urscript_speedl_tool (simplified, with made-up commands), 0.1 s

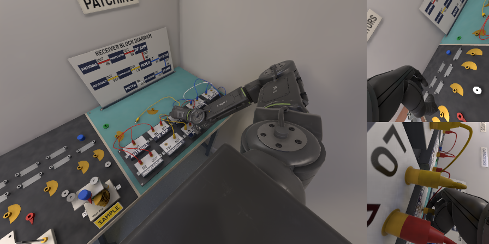R -33 551 483, -9 57 82, -100 -7 -6, 0, tips 10 34 88, 15 50 92, 6 38 53, -9 36 47, -18 35 43. L -513 390 63, -15 99 -7, 45 1 -89, 12, tips 14 -22 90, 14 -57 92, 5 -36 62, -8 -34 55, -18 -33 49. Base. Head -42 53. Camera 1444, 0 80 60, 100 0 0

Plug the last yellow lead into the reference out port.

right: speedl(in_tool([0.003, 0.002, -0.004, 0.00, 0.00, 0.00]), a=5)
right: rq_move(254)
right: set_thumb([0.000, 0.000, 0.000])
right: set_index([0.000, 0.000, 0.000])
right: set_middle([0.000, 0.000, 0.000])
right: set_ring([0.000, 0.000, 0.000])
right: set_little([0.000, 0.000, 0.000])
left: speedl(in_tool([-0.004, 0.002, 0.002, 0.00, 0.00, 0.00]), a=5)
left: rq_move(215)
left: set_thumb([0.000, 0.000, 0.000])
left: set_index([0.000, 0.000, 0.000])
left: set_middle([0.000, 0.000, 0.000])
left: set_ring([0.000, 0.000, 0.000])
left: set_little([0.000, 0.000, 0.000])
set_base([0.000, 0.000, 0.00])
set_head([0.00, 0.00])
